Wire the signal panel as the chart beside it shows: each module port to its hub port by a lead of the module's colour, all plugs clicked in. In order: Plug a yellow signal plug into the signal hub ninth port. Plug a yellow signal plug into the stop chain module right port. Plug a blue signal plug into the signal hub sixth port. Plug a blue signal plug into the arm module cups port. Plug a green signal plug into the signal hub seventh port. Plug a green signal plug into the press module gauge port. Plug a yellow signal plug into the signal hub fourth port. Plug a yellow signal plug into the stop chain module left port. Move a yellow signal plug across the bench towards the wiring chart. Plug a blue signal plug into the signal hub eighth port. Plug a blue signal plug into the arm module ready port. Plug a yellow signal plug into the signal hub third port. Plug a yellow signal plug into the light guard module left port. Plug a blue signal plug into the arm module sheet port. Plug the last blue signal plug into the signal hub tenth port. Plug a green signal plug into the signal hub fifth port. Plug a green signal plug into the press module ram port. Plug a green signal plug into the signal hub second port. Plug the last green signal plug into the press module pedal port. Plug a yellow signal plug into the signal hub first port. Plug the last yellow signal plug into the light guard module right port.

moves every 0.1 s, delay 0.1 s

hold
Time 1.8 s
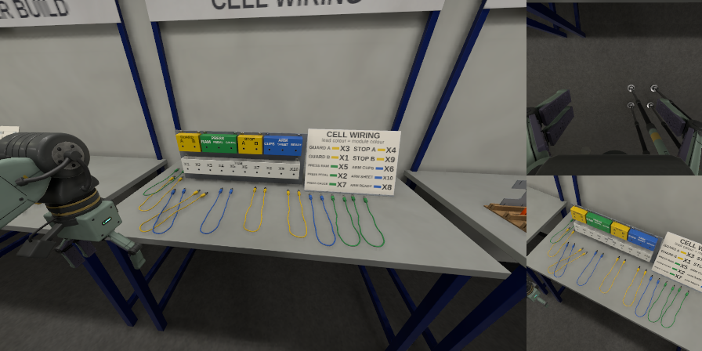C527 R419587312500600500599500489120e422551225

Re497506502
Re492516505
Re489524508
hold
hold
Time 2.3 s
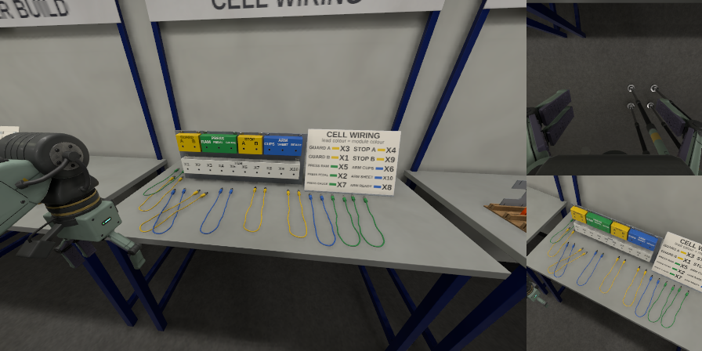C527 R419587312500600500599500489120e420556227

Re499502502
hold
hold
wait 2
B505503500
B513509500
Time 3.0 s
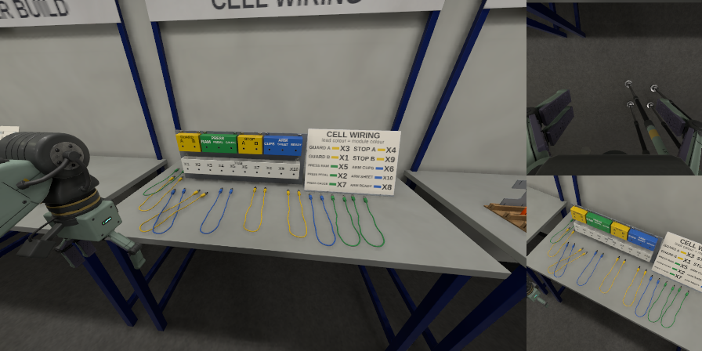C527 R419586312500600500599500489120e419558228

B524515499
B532521499
B540525499
B546530499
B553534498
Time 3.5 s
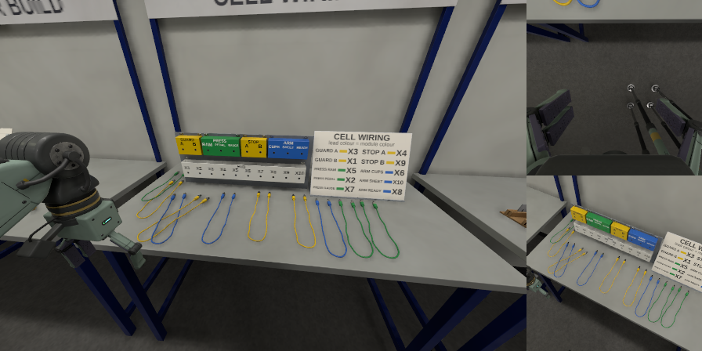C527 R419586312500600500599500489120e419558228

B556535498
B558537498
B559538499
B560539498
B557536498
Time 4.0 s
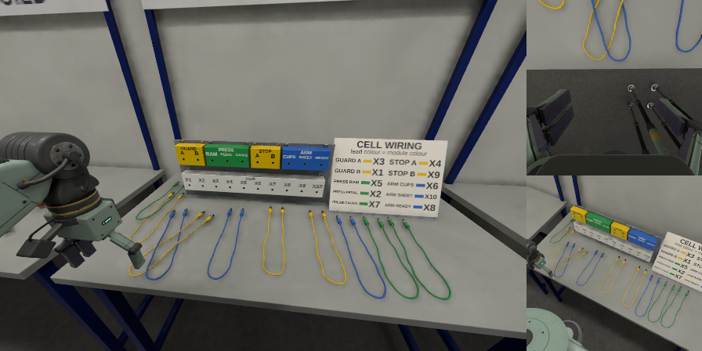C527 R419586312500600500599500489120e419558228

B554534498
B548530499
B543527499
B536523499
B528518499
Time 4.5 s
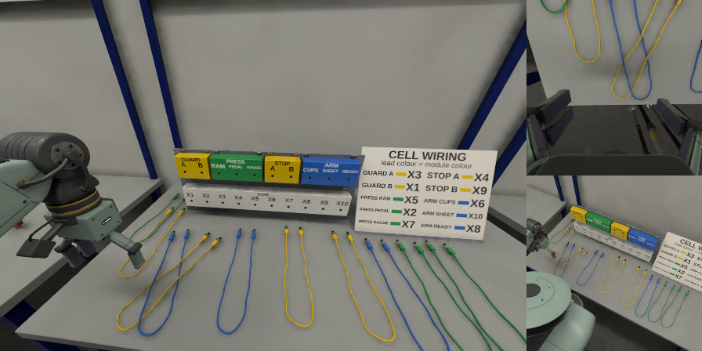C527 R419587312500600500599500489120e419558228

B518512500
B509506500
hold
hold
hold
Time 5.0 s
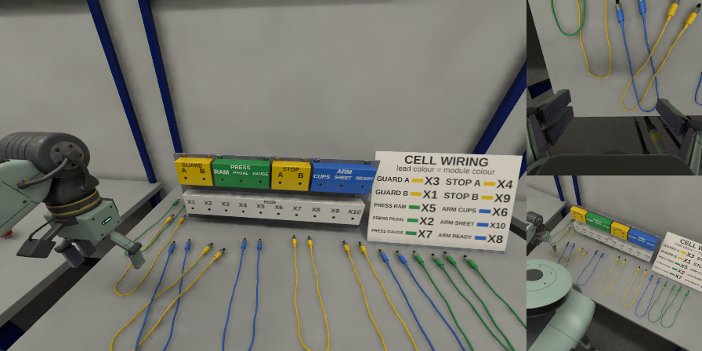C527 R419587312500600500599500489120e419558228

hold
hold
hold
R508501503500500500460e503492498
R518503506501500500460e506485497
R534505510502500500460e505486502
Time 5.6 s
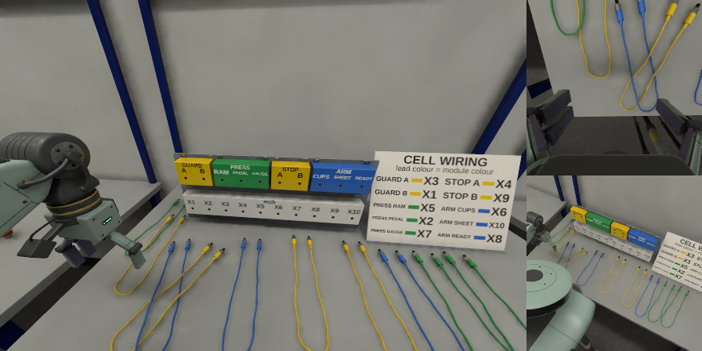C527 R420587312500600500599500489119e419557228

R546508514502500500460e502491508
R553509518502500499460
R554509518502500499460
R556509518503500499460
R555509518503500499460
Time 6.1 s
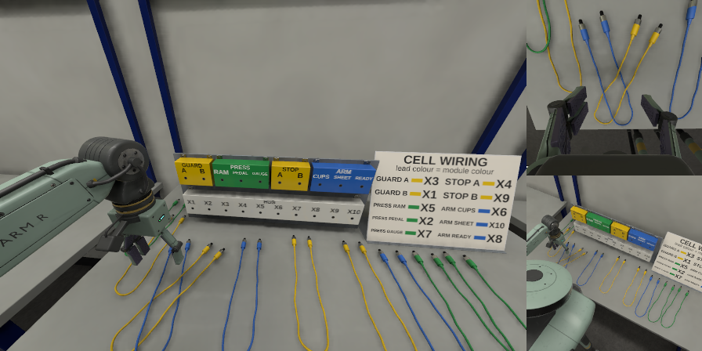C527 R443591320500600503599500489079e420552233

R556509518503500499460
R555509518503500499500
R556509518503500499500e500505544
R556509518503500499500e501511551
R556509518e506506552
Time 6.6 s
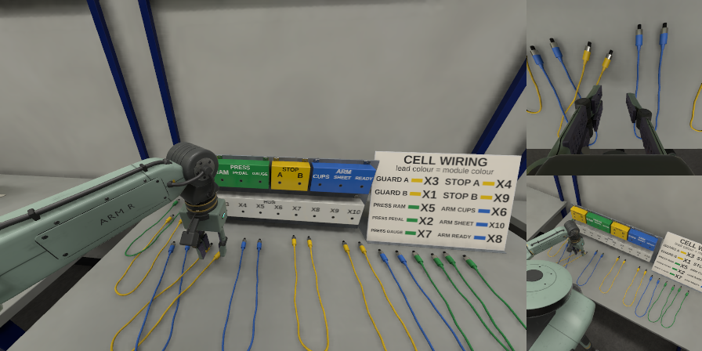C527 R471595329500600508599501489033e421550251

R556509518503500499500e510506554
R555509518503500499500e515503553
R555509518503500499500e518506554
R555509518503500499500e523507554
R555509518503501499500
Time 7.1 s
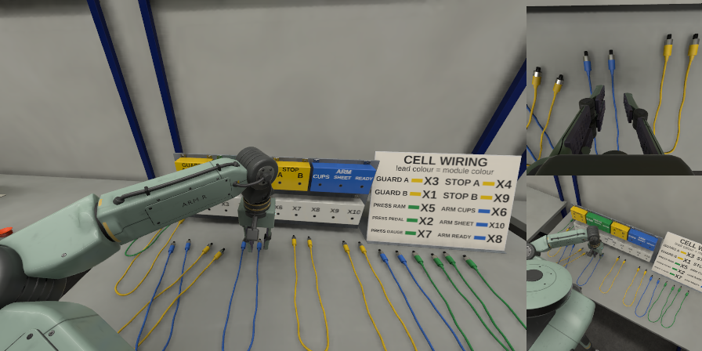C527 R500600338501599512599501489030e427552279

R555509518503501499500e532505550
R555508518503500499500e535509550
R551509517
R546508515503500499500
R534505511
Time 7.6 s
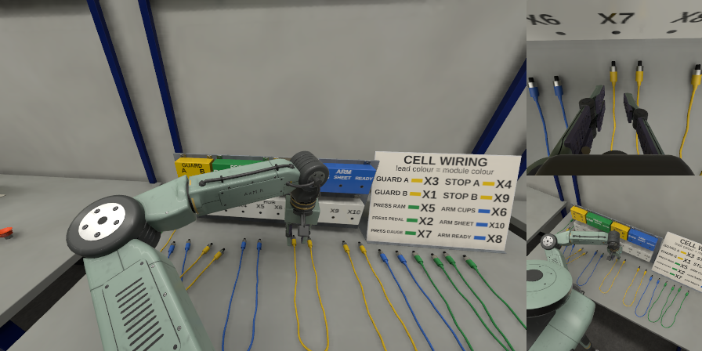C527 R528605347501599516599500489030e444555305

R523503508
R509501505
R503500502
hold
R500500500
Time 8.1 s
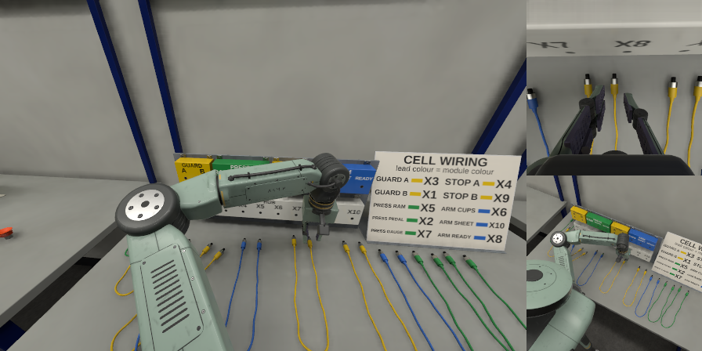C527 R539606351502598518599500489030e452555312

R500502500
R500507500501499500500
R500513501501498500500
R500518502e500503501
R501519503500499500500e500505502
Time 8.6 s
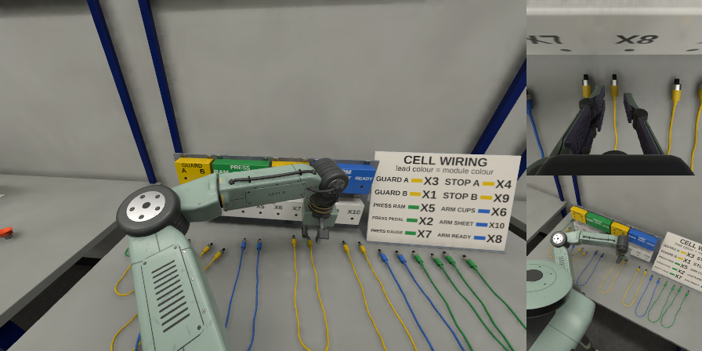C527 R539610351502598519600500491030e452556313

R500513502
R500507502
R500503501
hold
hold
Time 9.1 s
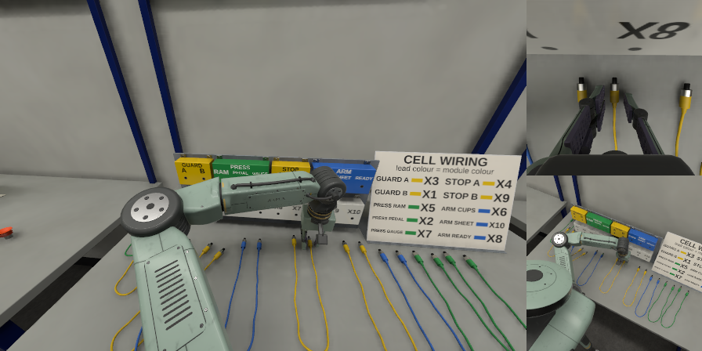C527 R539615352502598519600500491030e452558313

hold
R500501500
hold
R500502500
R500502500
R500503500
R500503500
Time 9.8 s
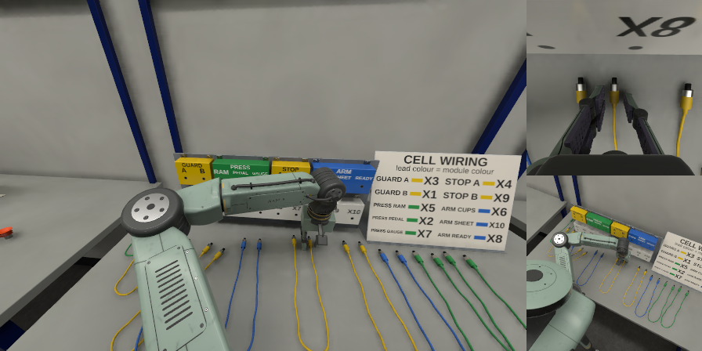C527 R539616352502598519600500491030e452558314

R500500500
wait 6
R500500500500500500470
hold
hold
hold
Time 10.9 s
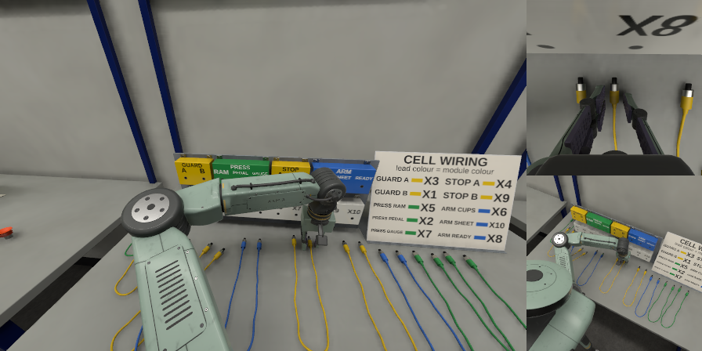C527 R539616352502598519600500491026e452558314

hold
hold
hold
hold
R501492500
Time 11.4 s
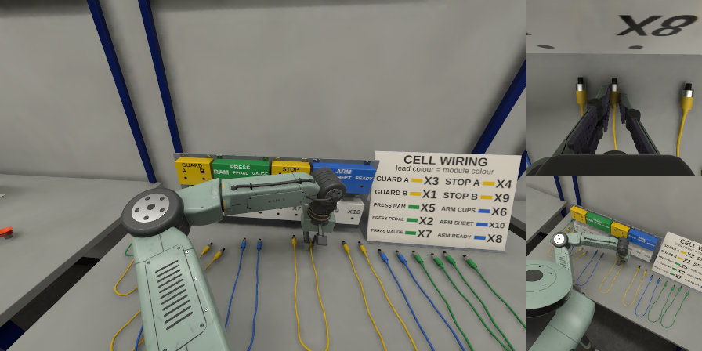C527 R539616352502598519600500491014e452558314

R505484500
R517474500501500500500
R530470501e527496516
R538470501502500500500e535497520
R538475501
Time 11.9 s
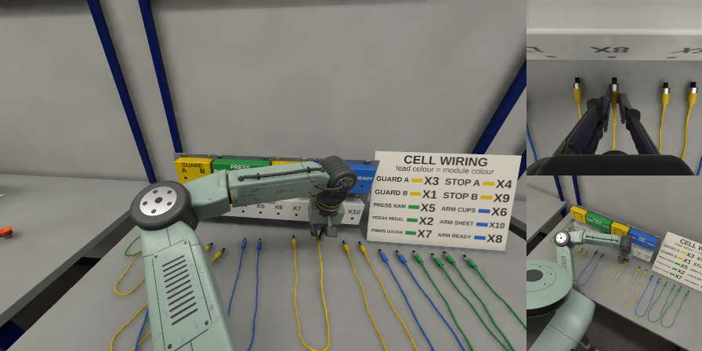C527 R545606353502598520600500491014e458556316

R528482501
R519488501501500500500
R509495501
hold
hold
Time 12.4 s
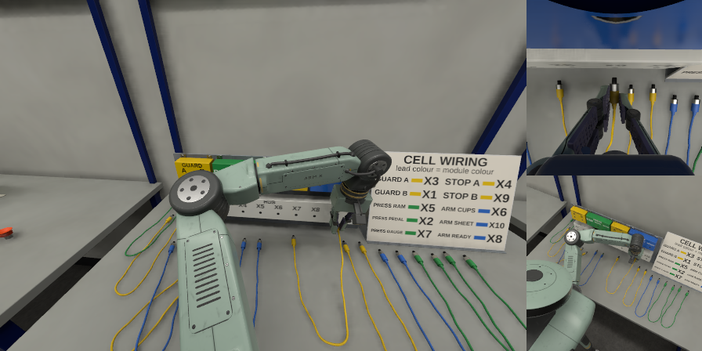C527 R558598353501598521600501491014e470553322

hold
R500500501500500499500
R500501503
R500501504
R500501505
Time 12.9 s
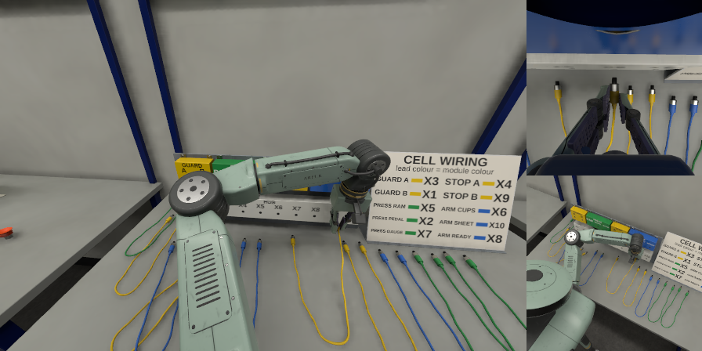C527 R558598354502598521600500491014e470553322

R500500506
R500500506
R501500506
R501500506501500500500
R501500506
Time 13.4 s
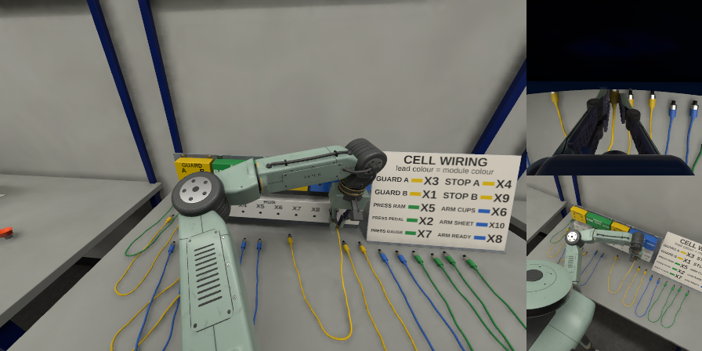C527 R559598357502598521600500491014e471554322

R501500506
R501500507
R501500508
R501501510
R501501510
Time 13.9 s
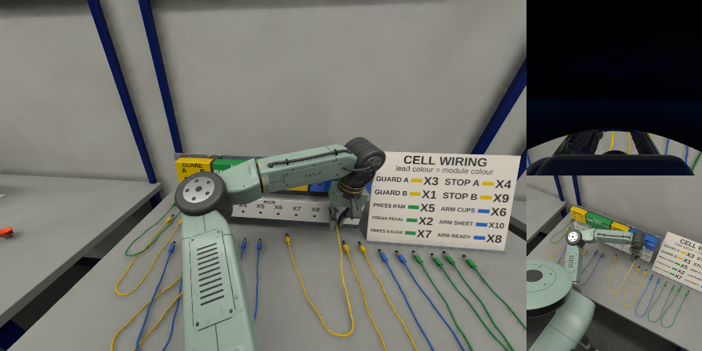C527 R559598359502598521600500491014e472554323

hold
hold
hold
hold
hold
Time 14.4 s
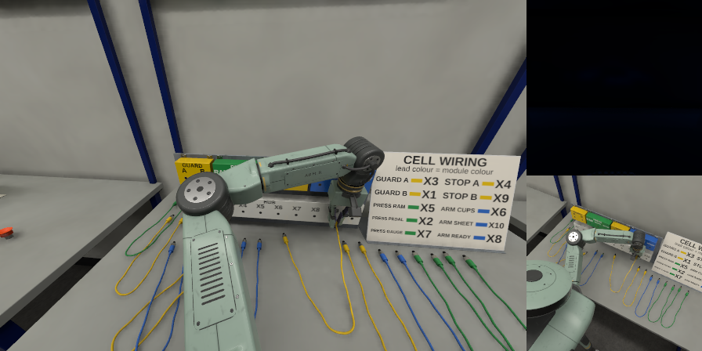C527 R559598360502598520600500491014e472555324

hold
hold
hold
hold
hold
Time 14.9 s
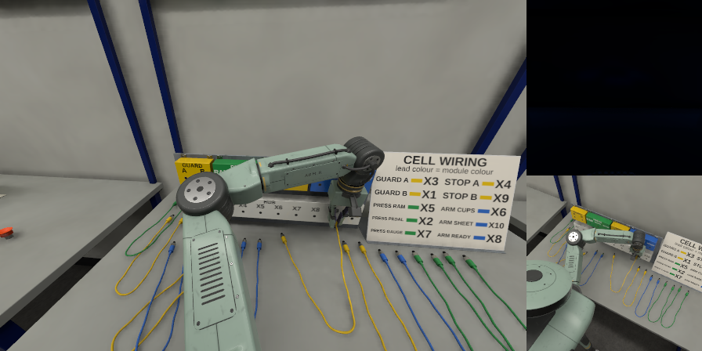C527 R559598360502598520600500491014e472555324

hold
hold
hold
hold
hold
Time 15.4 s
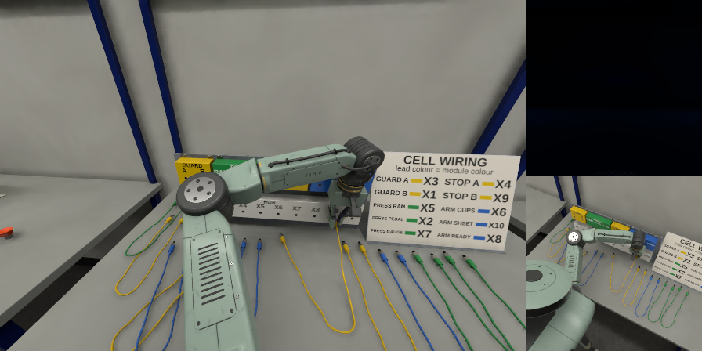C527 R559598360502598520600500491014e472555324

hold
R500501504
R500501502502500499516
R500501501e498497498
hold
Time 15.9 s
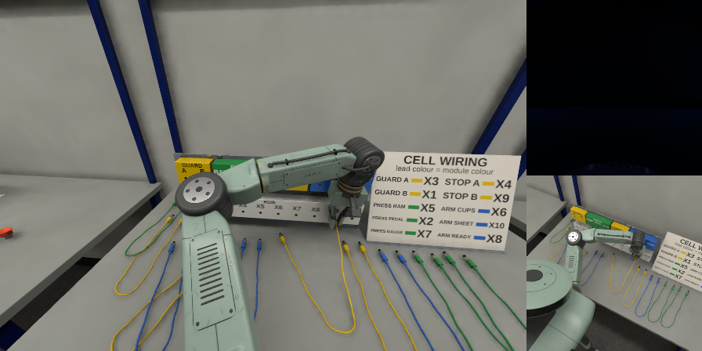C527 R559598359502598521600499491015e472555323

R500500500500500500500
hold
hold
R500499500
R499493498
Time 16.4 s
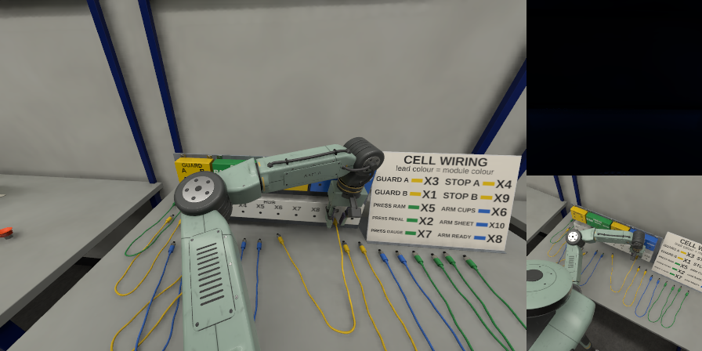C527 R559598359502598522600499491030e471554323

R496487496
R481486494500498500500
R465491493500496500500e470496484
R454501495499492500500e462500480
R451510497499488500500
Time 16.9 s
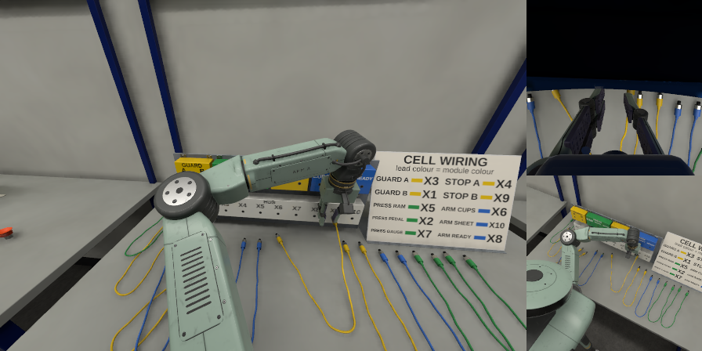C527 R549593357502598522600499495030e465552319

R450518498498485500500
R452521498498483500500
R457522498499485500500e470509480
R463520497499488500500e475506481
R472515497499492501500
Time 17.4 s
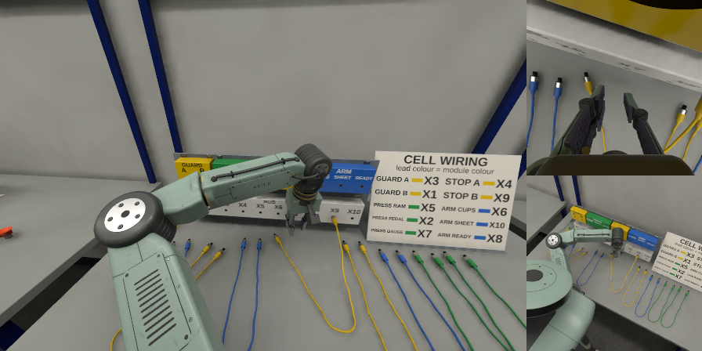C527 R525603356497598520598498521030e446557308

R482509497499495501500
R491505498
hold
R500500500500500500500
hold
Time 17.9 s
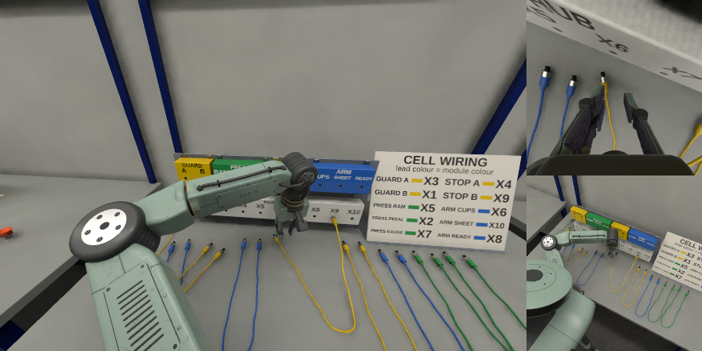C527 R518607354495598519596499527030e441559304

hold
hold
hold
hold
R499500500500499500500
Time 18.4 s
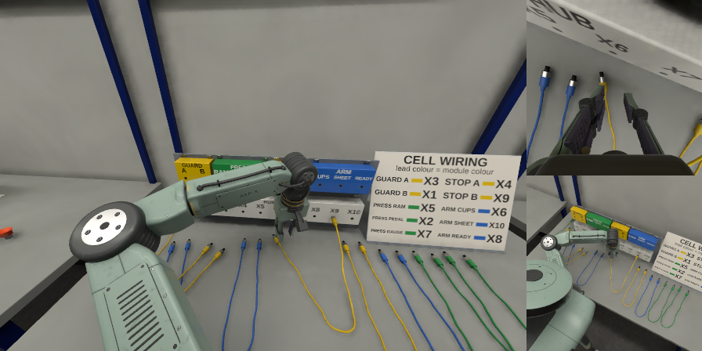C527 R518607354495598519596499527030e441559304

R497500500500497500500
R494499499500495500500
R493499498499494500500
R494499498499494500500
R495500499499494500500
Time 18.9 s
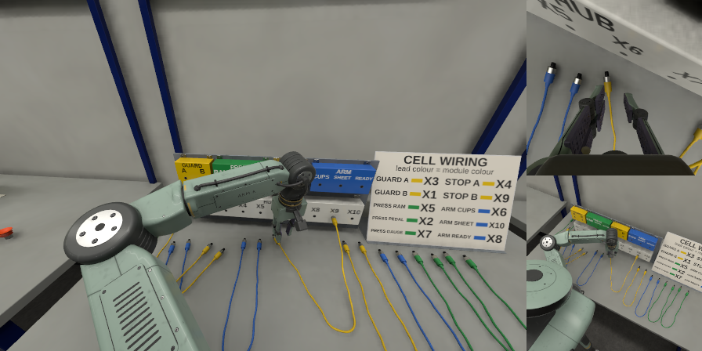C527 R516606354494598518594499534030e440559303

R496500499500496500500
R497500500500497500500
hold
hold
hold
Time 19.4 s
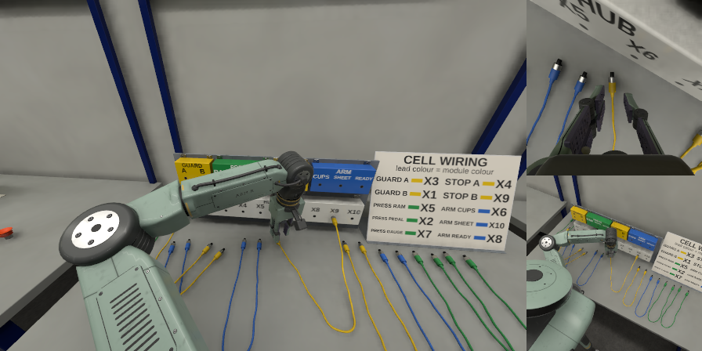C527 R514606354493598517592499540030e439558302

R498507500500500501500
R497515501500499501500
R496521503
R497521503e498507500
R498515502
R499508501500500500500
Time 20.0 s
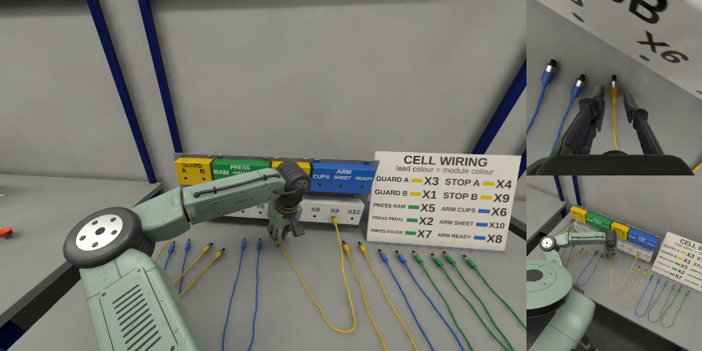C527 R513614355492598517591500541030e438561302

hold
R500502500
hold
R500500500500500500470
hold
hold
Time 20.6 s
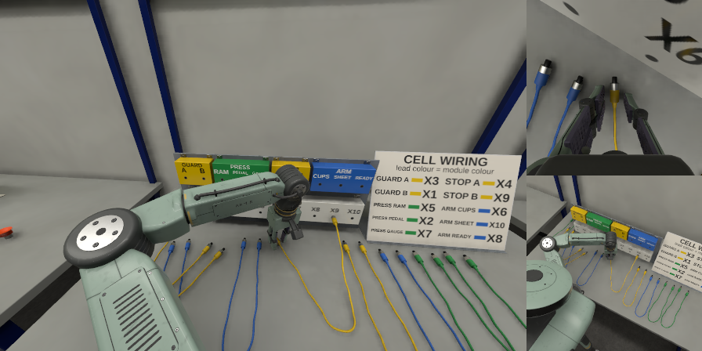C527 R513616355492598517591500541030e438562302

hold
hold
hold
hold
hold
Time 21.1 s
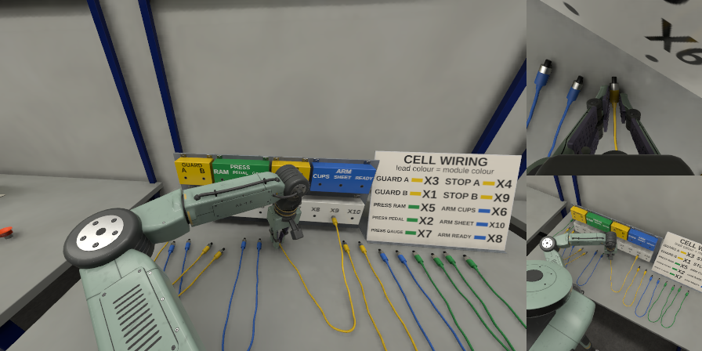C527 R513616355492598517591500541014e438562302

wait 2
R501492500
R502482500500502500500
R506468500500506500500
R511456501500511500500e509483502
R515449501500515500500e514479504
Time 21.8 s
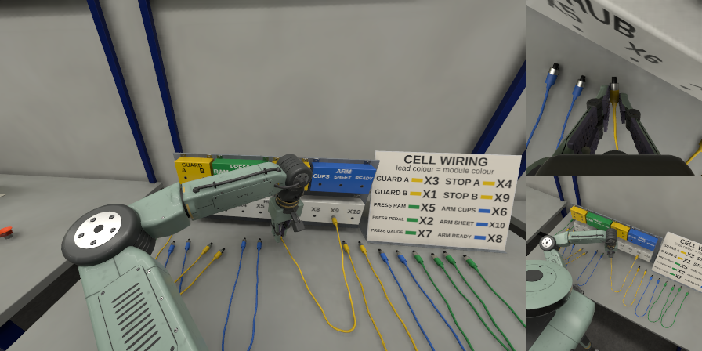C527 R514606355493598517593500536014e439559302

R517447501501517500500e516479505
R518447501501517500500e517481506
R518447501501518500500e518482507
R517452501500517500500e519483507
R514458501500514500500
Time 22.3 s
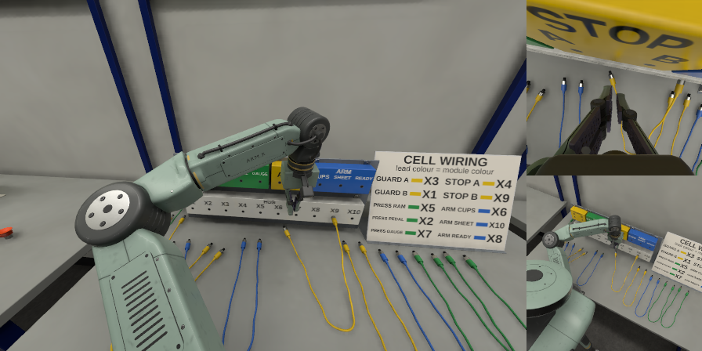C527 R523579356499598519600500506002e447549305

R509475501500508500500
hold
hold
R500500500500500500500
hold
